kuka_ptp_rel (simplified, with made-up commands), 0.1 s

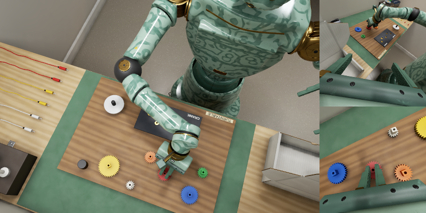R joints 95 16 -85 84 81 -103 -68, 664 -68 835, 52 -11 -85, -20 -98 1, 13. L joints 31 61 38 140 -103 116 -35, 363 271 1053, 42 -65 -63, -82 -57 4, 110. Torso joints 190. Base. Camera 764 -58 1739, -34 -12 -93, -37 93 1

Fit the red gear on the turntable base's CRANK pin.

R: PTP_REL {A1 0.11, A2 0.03, A3 0.03, A4 0.13, A5 0.17, A6 -0.17, A7 0.11}
R: GRIP(0.0)
